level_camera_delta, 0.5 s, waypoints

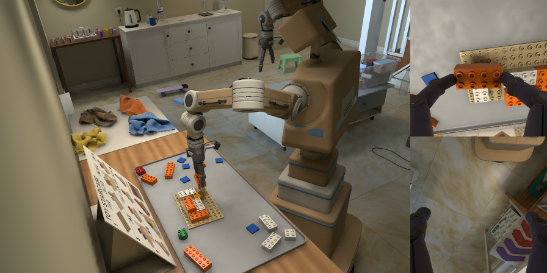R 279 542 1652, 0 100 0, -57 0 -82, 126, tips 0 -74 146, 0 74 147. L -80 729 971, 0 100 1, 27 1 -96, 57, tips 0 36 146, 0 -37 146. Base. Camera 814, -4 50 87, 100 8 0

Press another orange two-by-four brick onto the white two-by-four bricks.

R500500500500500500500i500500500 L492502416498490500485t500470491i500542485 B500500500
